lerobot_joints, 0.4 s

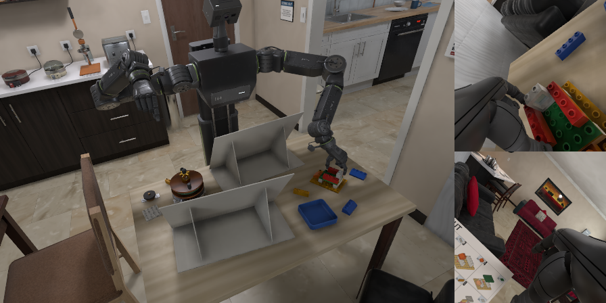R joints 140 95 -103 128 78 -75 35, 433 -370 451, 34 0 -94, 94 0 34, 55, tips 13 -7 104, 13 85 105, 5 36 62, -8 33 55, -18 33 50. L joints 87 49 -122 101 37 -64 103, 534 293 56, -4 8 -100, -89 -46 0, 39, tips 12 -4 105, 12 -74 105, 5 -37 53, -8 -36 47, -18 -35 42. Torso joints 727. Base. Camera 1208 -421 817, -78 27 -57, 38 92 -8
{"right_j1.pos": 140.3, "right_j2.pos": 95.0, "right_j3.pos": -102.6, "right_j4.pos": 128.3, "right_j5.pos": 78.3, "right_j6.pos": -74.7, "right_j7.pos": 34.8, "right_grip.pos": 69, "right_thumb_x.pos": 12.7, "right_thumb_y.pos": -7.0, "right_thumb_z.pos": 104.3, "right_index_x.pos": 12.6, "right_index_y.pos": 85.5, "right_index_z.pos": 105.0, "right_middle_x.pos": 5.3, "right_middle_y.pos": 36.2, "right_middle_z.pos": 61.9, "right_ring_x.pos": -8.0, "right_ring_y.pos": 33.5, "right_ring_z.pos": 55.2, "right_little_x.pos": -18.1, "right_little_y.pos": 33.2, "right_little_z.pos": 49.7, "left_j1.pos": 86.7, "left_j2.pos": 49.4, "left_j3.pos": -122.1, "left_j4.pos": 101.0, "left_j5.pos": 37.4, "left_j6.pos": -63.6, "left_j7.pos": 102.7, "left_grip.pos": 49, "left_thumb_x.pos": 12.2, "left_thumb_y.pos": -3.8, "left_thumb_z.pos": 104.5, "left_index_x.pos": 12.1, "left_index_y.pos": -73.8, "left_index_z.pos": 105.5, "left_middle_x.pos": 5.1, "left_middle_y.pos": -37.4, "left_middle_z.pos": 52.8, "left_ring_x.pos": -8.1, "left_ring_y.pos": -35.8, "left_ring_z.pos": 46.8, "left_little_x.pos": -18.4, "left_little_y.pos": -34.9, "left_little_z.pos": 42.3, "t1.pos": 727.3, "forward.pos": 0.0, "left.pos": 0.0, "turn_left.pos": 0.0}

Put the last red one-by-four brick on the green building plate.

{"right_j1.pos": 140.2, "right_j2.pos": 94.8, "right_j3.pos": -102.7, "right_j4.pos": 128.1, "right_j5.pos": 78.2, "right_j6.pos": -74.5, "right_j7.pos": 34.9, "right_grip.pos": 68, "right_thumb_x.pos": 12.8, "right_thumb_y.pos": -7.1, "right_thumb_z.pos": 104.4, "right_index_x.pos": 12.6, "right_index_y.pos": 85.7, "right_index_z.pos": 105.2, "right_middle_x.pos": 5.3, "right_middle_y.pos": 36.2, "right_middle_z.pos": 62.0, "right_ring_x.pos": -8.0, "right_ring_y.pos": 33.3, "right_ring_z.pos": 54.6, "right_little_x.pos": -18.0, "right_little_y.pos": 33.2, "right_little_z.pos": 49.8, "left_j1.pos": 84.9, "left_j2.pos": 48.5, "left_j3.pos": -122.1, "left_j4.pos": 99.3, "left_j5.pos": 36.4, "left_j6.pos": -62.7, "left_j7.pos": 103.4, "left_grip.pos": 30, "left_thumb_x.pos": 13.7, "left_thumb_y.pos": -29.8, "left_thumb_z.pos": 101.7, "left_index_x.pos": 14.6, "left_index_y.pos": -48.9, "left_index_z.pos": 102.5, "left_middle_x.pos": 5.1, "left_middle_y.pos": -37.4, "left_middle_z.pos": 52.7, "left_ring_x.pos": -8.2, "left_ring_y.pos": -36.0, "left_ring_z.pos": 46.6, "left_little_x.pos": -18.1, "left_little_y.pos": -34.9, "left_little_z.pos": 42.3, "t1.pos": 727.2, "forward.pos": 0.0, "left.pos": 0.0, "turn_left.pos": 0.0}
